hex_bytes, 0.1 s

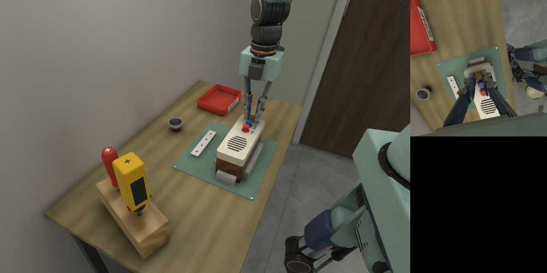R 149 407 603, 1 100 -1, 89 -1 -46, 17. Camera 525, 1 64 77, 100 -2 0

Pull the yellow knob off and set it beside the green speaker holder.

8008007CF800800800FFF
